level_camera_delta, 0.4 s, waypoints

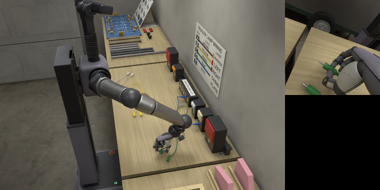R 57 988 871, -11 92 -38, -97 -1 24, 1, tips 15 29 89, 15 48 91, 6 38 53, -9 36 47. Base. Camera 1845, -2 59 81, 100 4 0

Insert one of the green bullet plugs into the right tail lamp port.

R540480510495441500499t500509496i502491495m500500500r500500500 B500500500
